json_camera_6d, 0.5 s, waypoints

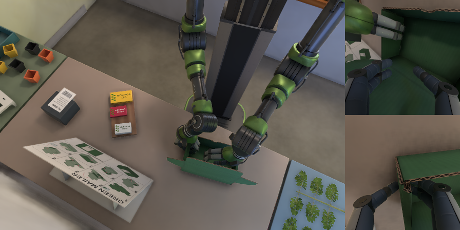R 67 154 1092, 7 62 78, 96 18 -23, 13, tips 0 -14 143, 12 16 145, -12 16 145. L 158 185 977, -61 33 72, 78 41 48, 40, tips 0 29 146, 12 -28 147, -12 -28 146. Base. Camera 1936, 1 -44 -90
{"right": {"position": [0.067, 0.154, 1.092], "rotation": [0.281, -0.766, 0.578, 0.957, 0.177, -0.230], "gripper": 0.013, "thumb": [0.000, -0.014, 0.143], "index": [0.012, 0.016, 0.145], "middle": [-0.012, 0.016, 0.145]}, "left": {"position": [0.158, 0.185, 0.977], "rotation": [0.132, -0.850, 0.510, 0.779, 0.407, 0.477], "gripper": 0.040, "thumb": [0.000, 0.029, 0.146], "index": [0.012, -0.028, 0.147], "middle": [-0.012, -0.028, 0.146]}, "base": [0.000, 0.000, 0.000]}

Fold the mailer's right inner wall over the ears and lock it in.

{"right": {"position": [0.066, 0.154, 1.094], "rotation": [0.280, -0.755, 0.593, 0.954, 0.153, -0.256], "gripper": 0.000, "thumb": [0.000, -0.002, 0.140], "index": [0.012, 0.004, 0.141], "middle": [-0.012, 0.003, 0.141]}, "left": {"position": [0.077, 0.184, 1.026], "rotation": [0.037, -0.899, 0.437, 0.669, 0.347, 0.657], "gripper": 0.040, "thumb": [0.000, 0.029, 0.146], "index": [0.012, -0.028, 0.147], "middle": [-0.012, -0.028, 0.146]}, "base": [0.000, 0.000, 0.000]}
